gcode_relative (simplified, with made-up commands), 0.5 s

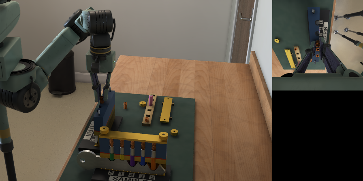R 517 -69 164, 0 0 -100, -99 15 0, 12. Base. Camera 616 -1220 744, 1 90 -44, 100 0 2

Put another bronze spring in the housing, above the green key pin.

G91 G1 X0.0 Y-0.3 Z-8.1 A0.0 B0.2 C0.0 S22.7
